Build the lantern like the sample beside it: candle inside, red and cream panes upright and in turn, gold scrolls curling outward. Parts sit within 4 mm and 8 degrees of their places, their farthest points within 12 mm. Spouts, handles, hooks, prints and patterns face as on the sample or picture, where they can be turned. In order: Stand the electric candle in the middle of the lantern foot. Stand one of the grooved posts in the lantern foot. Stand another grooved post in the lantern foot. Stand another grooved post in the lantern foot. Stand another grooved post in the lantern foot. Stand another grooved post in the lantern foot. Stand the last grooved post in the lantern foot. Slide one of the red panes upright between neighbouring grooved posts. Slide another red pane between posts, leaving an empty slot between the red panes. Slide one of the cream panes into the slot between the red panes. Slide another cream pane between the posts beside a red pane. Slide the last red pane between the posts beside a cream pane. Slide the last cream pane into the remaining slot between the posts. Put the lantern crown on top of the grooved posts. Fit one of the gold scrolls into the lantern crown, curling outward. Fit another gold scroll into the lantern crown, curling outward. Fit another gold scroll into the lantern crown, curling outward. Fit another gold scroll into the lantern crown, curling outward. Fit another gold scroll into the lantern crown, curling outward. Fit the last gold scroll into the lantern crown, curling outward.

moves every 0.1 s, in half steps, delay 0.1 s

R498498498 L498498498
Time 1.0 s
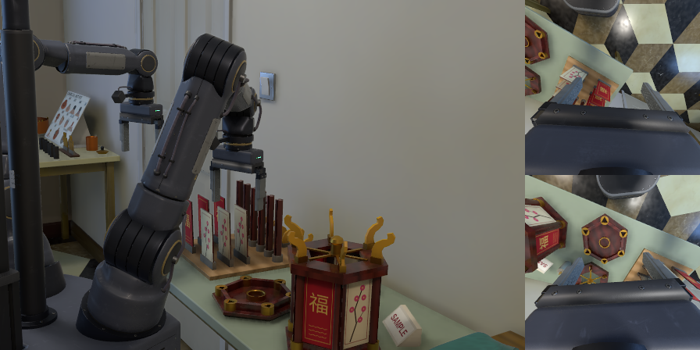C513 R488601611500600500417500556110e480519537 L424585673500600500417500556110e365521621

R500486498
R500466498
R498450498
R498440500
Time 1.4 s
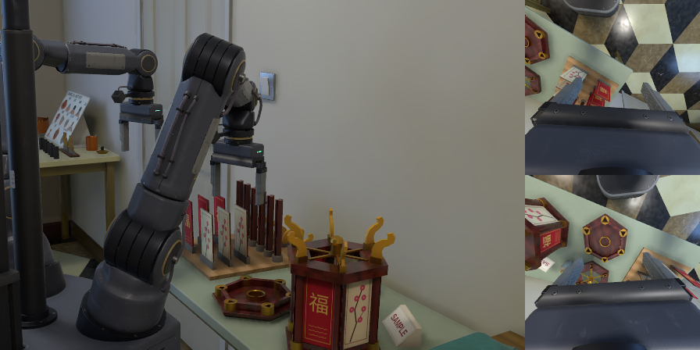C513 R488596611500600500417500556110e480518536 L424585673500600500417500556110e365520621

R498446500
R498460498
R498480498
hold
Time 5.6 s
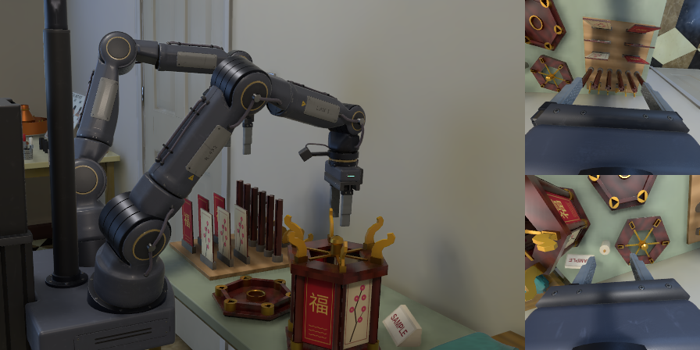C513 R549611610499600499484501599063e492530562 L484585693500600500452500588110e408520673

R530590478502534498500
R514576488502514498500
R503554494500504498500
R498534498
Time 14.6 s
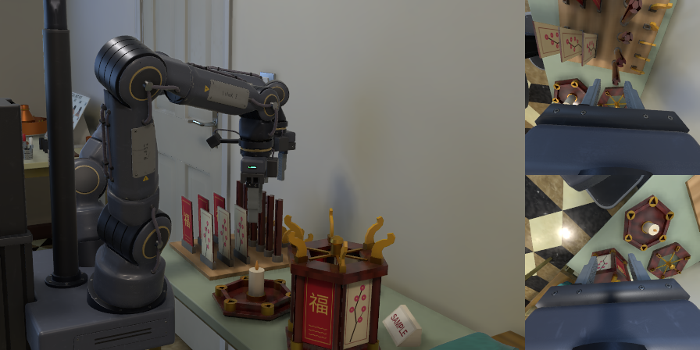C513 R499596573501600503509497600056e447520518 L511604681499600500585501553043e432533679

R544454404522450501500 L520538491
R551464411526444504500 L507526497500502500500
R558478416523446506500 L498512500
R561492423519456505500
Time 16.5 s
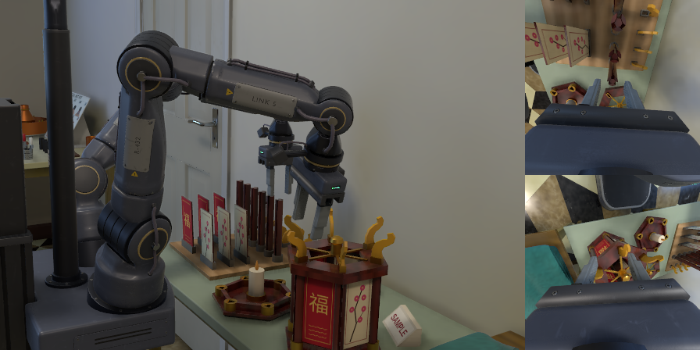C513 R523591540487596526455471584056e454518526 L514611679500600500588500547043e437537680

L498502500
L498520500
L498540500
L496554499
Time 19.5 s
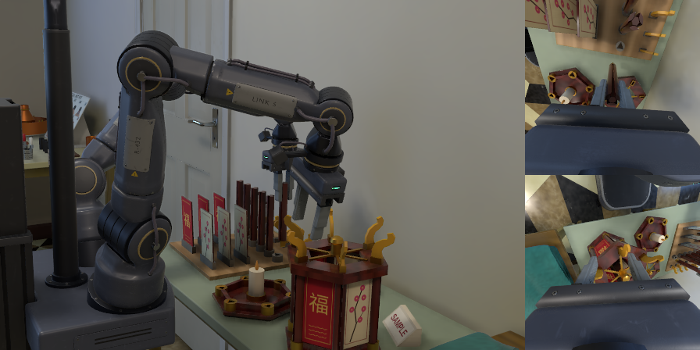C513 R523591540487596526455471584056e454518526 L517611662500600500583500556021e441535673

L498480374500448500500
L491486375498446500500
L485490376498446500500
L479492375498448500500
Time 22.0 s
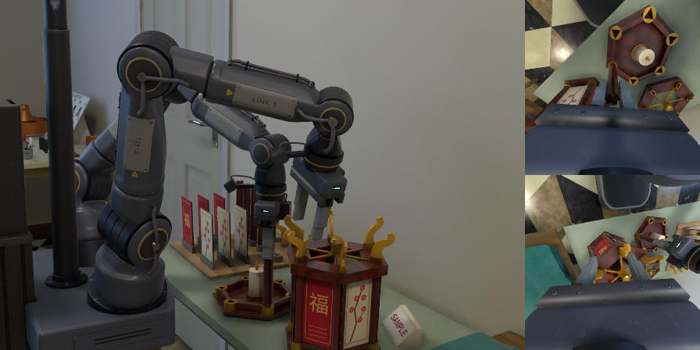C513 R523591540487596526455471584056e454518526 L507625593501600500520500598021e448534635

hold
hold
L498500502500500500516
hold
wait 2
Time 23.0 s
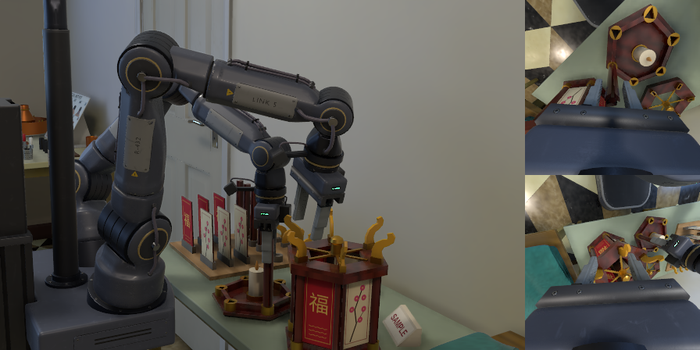C513 R523591540487596526455471584056e454518526 L507626593501600500520500598037e449534635

hold
L498496500500500500505
L498476500
L496454501
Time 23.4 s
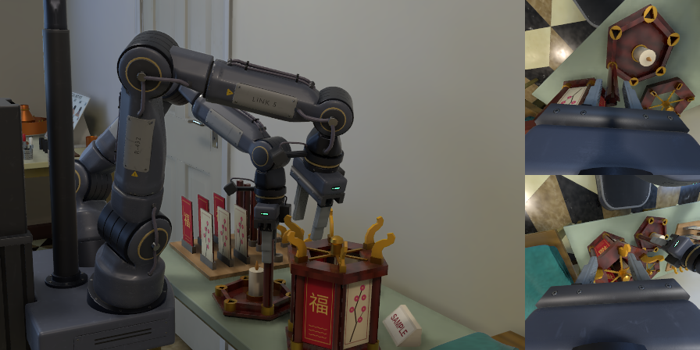C513 R523591540487596526455471584056e454518526 L507626593501600500520500598037e449534635

L497430506
L497418516
L499424546500504500500
L499438583500510500500
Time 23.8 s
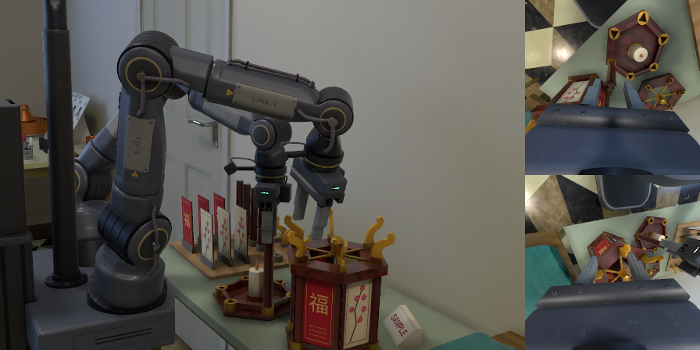C513 R523591539487596526455471584056e454518526 L507613594501600500520500598042e445531637

L501458609500520500500
L501468622500530500500
L500476626500538500500
L500482630502546500500
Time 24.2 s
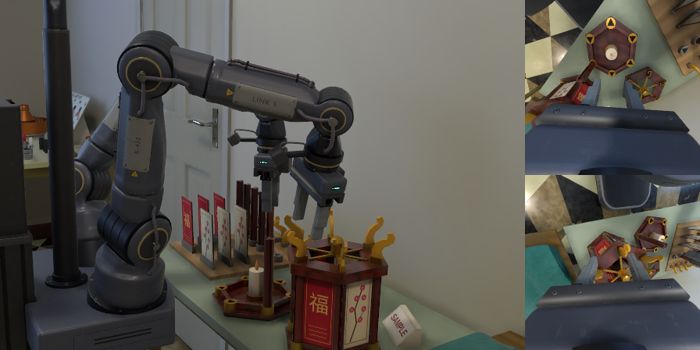C513 R523591540487596526455471584056e454518526 L507602616501600499534500594042e438526651

L498486627502550500500
L500488630500552500500
L499492632500552500500
L501496632502548500500
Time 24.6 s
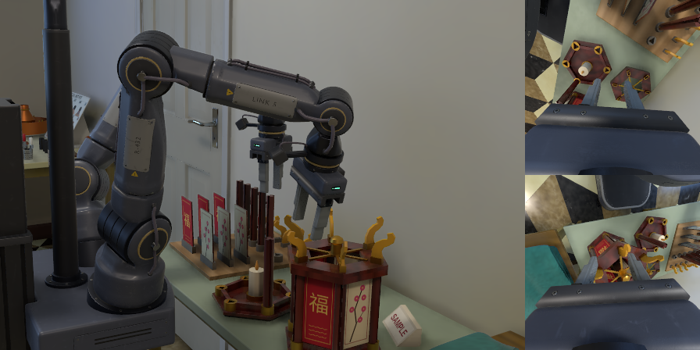C513 R523591540487596526455471584056e454518526 L508599644500600499565500576042e433527665

L500500630502542500500
L500506628500534500500
L501514622500522500500
L499526607502512500500
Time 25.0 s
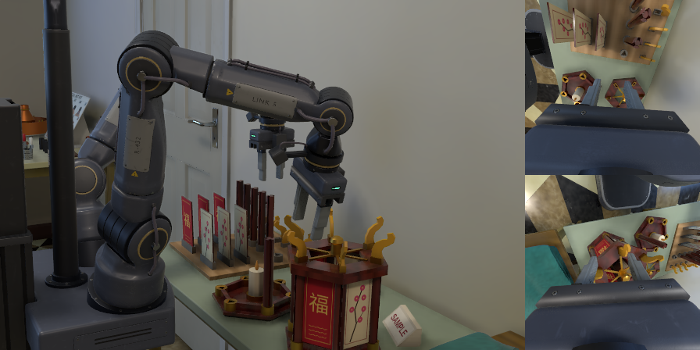C513 R523591540487596526455471584056e454518526 L508599672500600499586500552042e430530676

L499538571
L500548540
L499544518
L497530506
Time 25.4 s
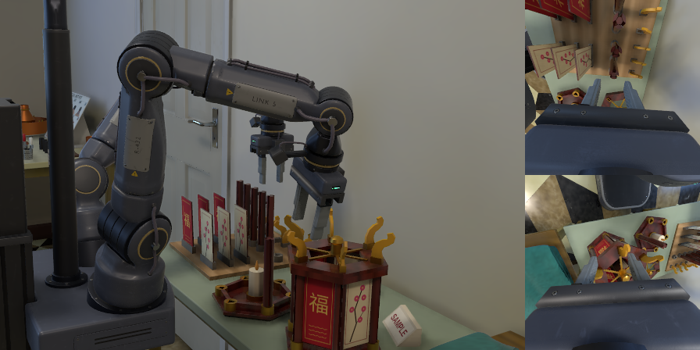C513 R523591540487596526455471584056e454518526 L509607689500600500588500547042e432534682

L496514497
L498504498
hold
hold
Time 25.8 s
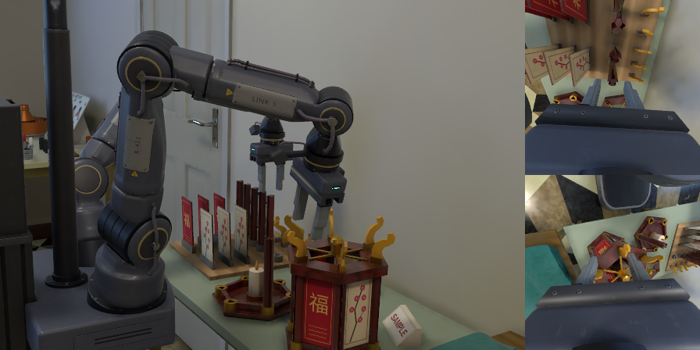C513 R523591540487596526455471584056e454518526 L508612690500600500588500547042e432535683

L498518500
L498540500
L498556500
L498556502
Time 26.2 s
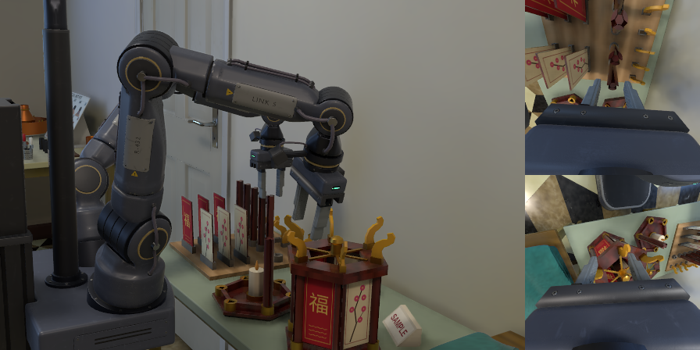C513 R523591540487596526455471584056e454518526 L509617690500600500588500547042e433536684

L498546502
L498530500
L498514500
L498502500
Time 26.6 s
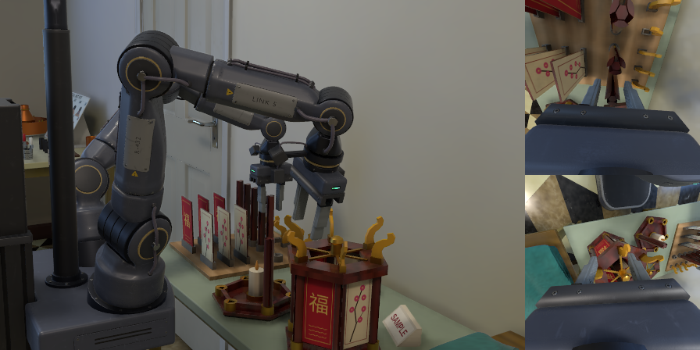C513 R523591540487596526455471584056e454518526 L509627690500600500588500547042e436539685

hold
hold
L498498500498500500460
L498498500498500500460
L498500500500500498460
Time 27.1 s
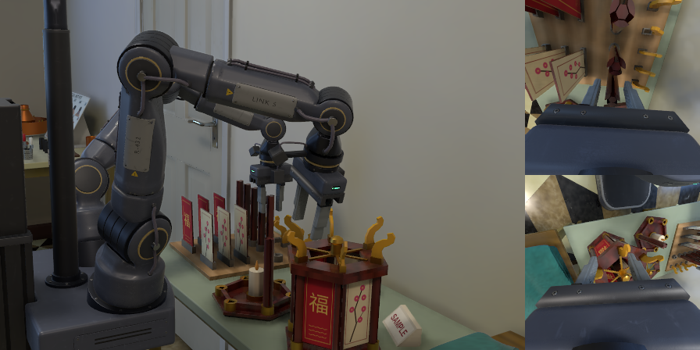C513 R523591540487596526455471584056e454518526 L509626690500600499588500547042e436539685

hold
L498498500500500500465
hold
hold
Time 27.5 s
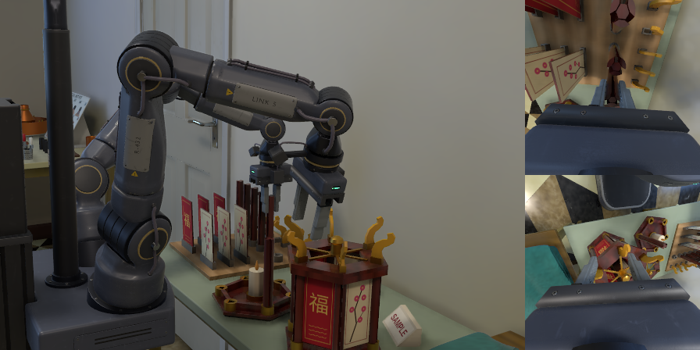C513 R523591540487596526455471584056e454518526 L509627690500600500588500547022e435539685

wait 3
L498478502
L496456497
L494440477
L487434453
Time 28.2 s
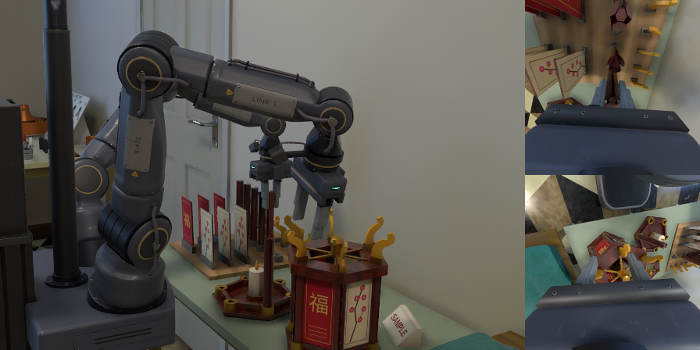C513 R523591540487596526455471584056e454518526 L509624690500600499588500547021e434538685

L478440424500502500500
L474450399500504500500
L472460386500506500500
L470468384500508500500
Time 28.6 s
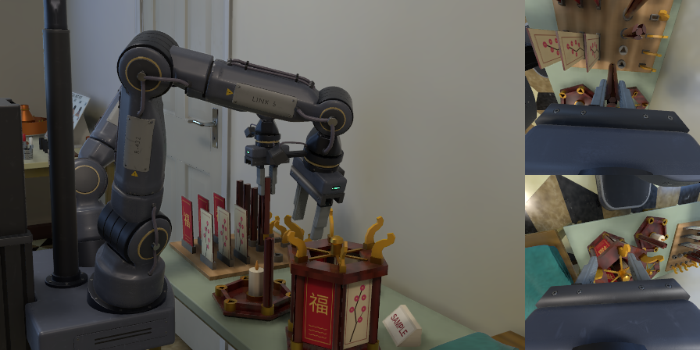C513 R522591540487596526455471584056e454518526 L505610674501600500589499546021e429530678

L470474384500510502500
L470476384498510502500
L470480382498510500500
L469484380498510500500
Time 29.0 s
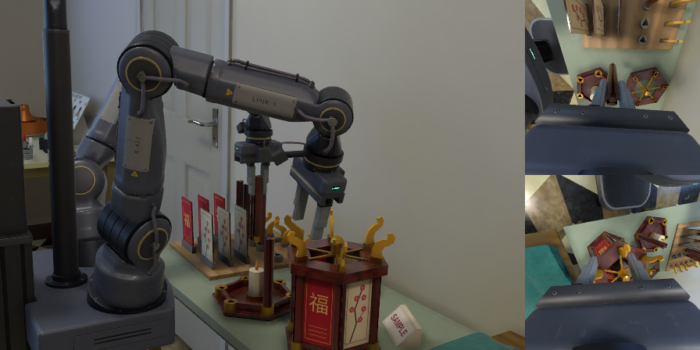C513 R523591540487596526455471584056e454518526 L499604649500600500592500540021e426525671

L468490382500508500500
L469494380500508500500
L469502380498508500500
L470514386
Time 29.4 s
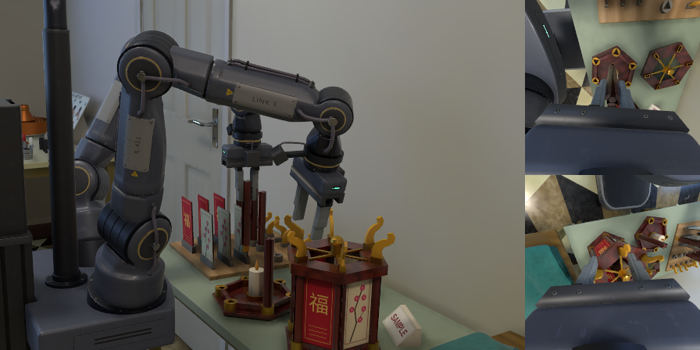C513 R523591540487596526455471584056e454518526 L492602622500600500594500534021e427523662

L472530398498502500500
L477544417500502500500
L486554447
L492558476
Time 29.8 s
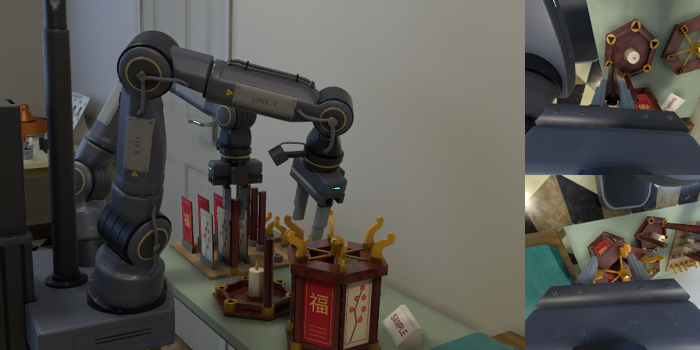C513 R523591539487596526455471584056e454518526 L487608600500600500595500531021e433524652

L495546495
L498528500
L498512502
L498502502
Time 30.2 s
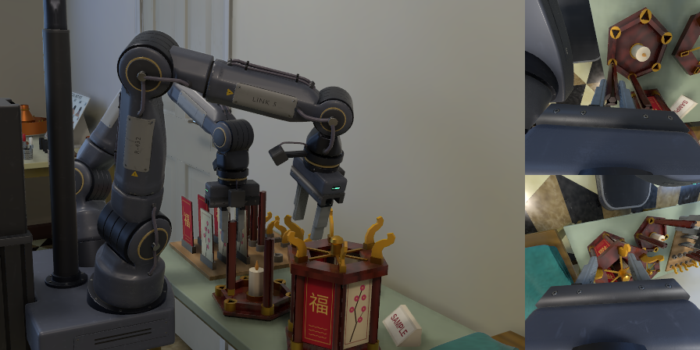C513 R523591540487596526455471584056e454518526 L486618597500600499595500531021e438526649

hold
hold
L498504502
L497512504500498500500
L497516504
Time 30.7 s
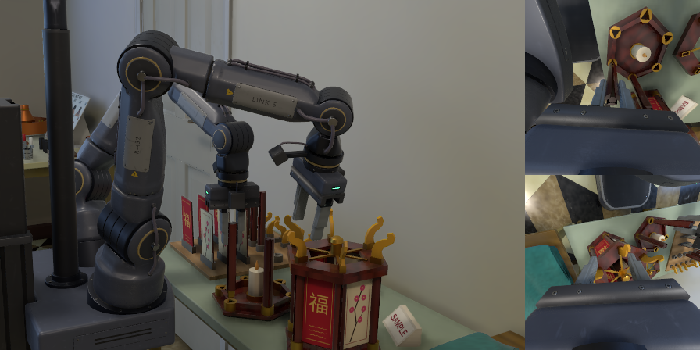C513 R523591540487596526455471584056e454518526 L486619597500600499595500531021e438526649

L498516502
L498518502
L498518502
L498516502
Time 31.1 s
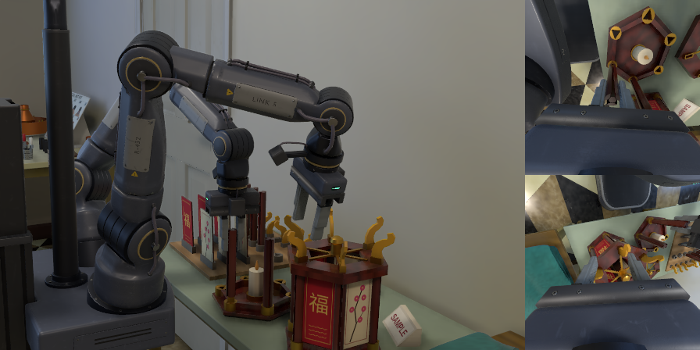C513 R523591539487596526455471584056e454518526 L486623597500600499595500532021e440527649

L498512502500500498500
L498506500
hold
hold
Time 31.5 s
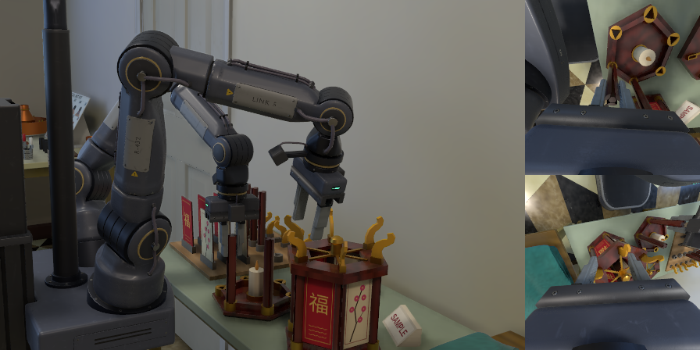C513 R523591540487596526455471584056e454518526 L486626597500600499595500532021e441528648

L498502502500500500516
hold
hold
hold
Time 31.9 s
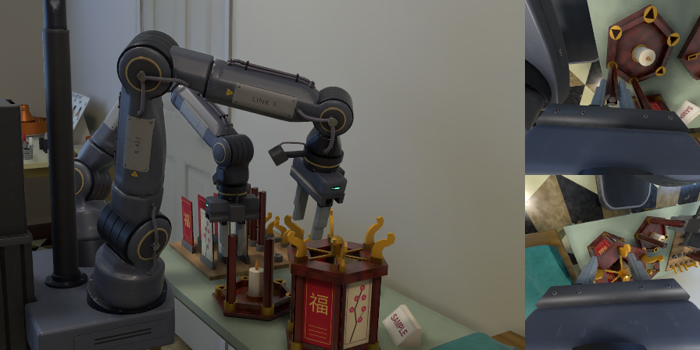C513 R523591540487596526455471584056e454518526 L486626597500600499595500532021e441528648

hold
hold
hold
hold
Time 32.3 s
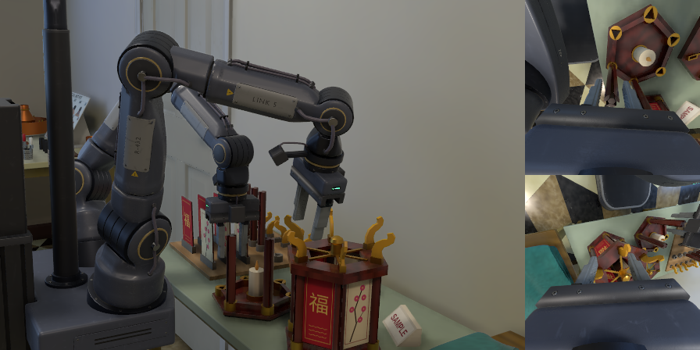C513 R523591540487596526455471584056e454518526 L486626597500600500595500532037e441528648

hold
L498476502498500500505
L498454502
L500432502
